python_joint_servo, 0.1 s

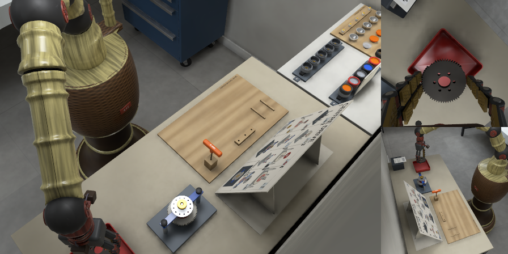R joints 41 36 23 64 0 57 14, 576 -466 116, -1 1 -100, -81 -58 0, 87. Torso joints 248. Base. Camera 908 -507 1039, -34 45 -83, 79 61 1
arm.servo_j([0.707, 0.631, 0.400, 1.119, 0.001, 0.996, 0.241])
arm.gripper.move(0.087)
torso.move(0.248)
base.move(0.000, 0.000, 0.000)

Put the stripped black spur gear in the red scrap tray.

arm.servo_j([0.711, 0.665, 0.414, 1.107, -0.004, 0.951, 0.228])
arm.gripper.move(0.078)
